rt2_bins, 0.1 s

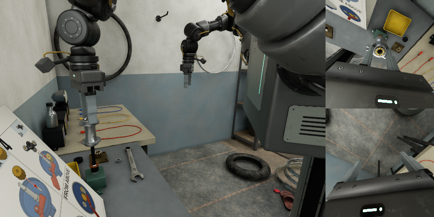R 396 -495 1008, 0 0 -100, 0 100 0, 110. L 541 175 1002, 0 0 -100, 83 -56 0, 35. Camera 231 547 1146, 28 -92 -26, -96 -29 1

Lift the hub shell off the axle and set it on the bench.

0 128 128 128 128 128 128 0 127 128 141 128 128 128 197
